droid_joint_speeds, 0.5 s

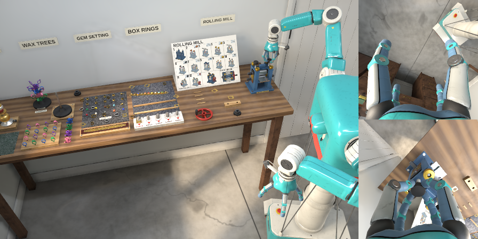R joints 14 133 -30 104 -51 71 156, 308 -570 195, -1 -2 -100, 94 33 -1, 23, tips 0 -18 123, 18 0 123, 0 18 122, -19 0 123. L joints 124 104 -109 117 -68 92 -57, 347 431 227, 1 0 -100, 0 -100 0, 126, tips 0 73 123, 73 0 123, 0 -73 123, -73 0 123. Torso joints 416. Base. Camera 579 1159 1252, 13 -73 -67, -99 -13 -5

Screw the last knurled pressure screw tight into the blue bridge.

[-0.01, 0.01, 0.00, 0.01, 0.00, -0.02, 0.06, 0.94, 0.000, -0.003, 0.002, 0.002, 0.000, 0.003, 0.000, 0.002, 0.003, -0.002, 0.000, 0.003, 0.00, 0.00, 0.00, 0.00, 0.00, 0.00, 0.00, 0.00, 0.000, 0.000, 0.000, 0.000, 0.000, 0.000, 0.000, 0.000, 0.000, 0.000, 0.000, 0.000, 0.000, 0.000, 0.000, 0.000]
